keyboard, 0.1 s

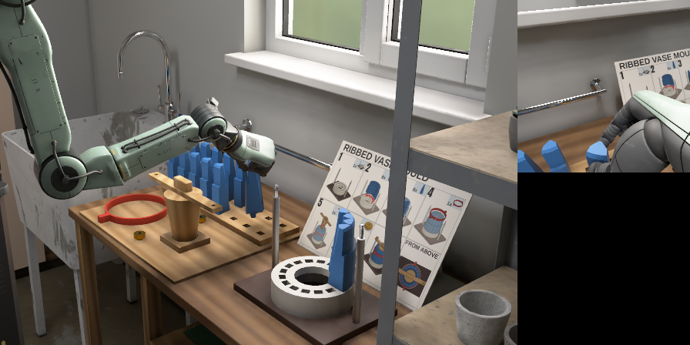R -10 605 1650, -8 77 63, 100 4 8, 10, tips 19 35 148, 22 74 150, 8 54 76, -14 51 67. Camera 814, 0 35 94, 100 0 0

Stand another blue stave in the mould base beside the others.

> d10 r2 s13 e7 x10
